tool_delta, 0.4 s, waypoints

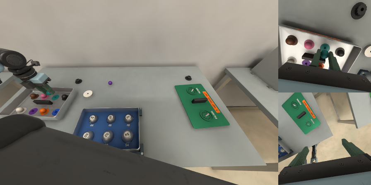R 461 138 105, 0 100 0, 97 0 -25, 110. L -512 408 333, 0 100 0, 100 0 -1, 26. Base. Camera 1288, 0 78 63, 100 0 0

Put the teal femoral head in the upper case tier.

R500500500 L500502501500500500474 B500500500
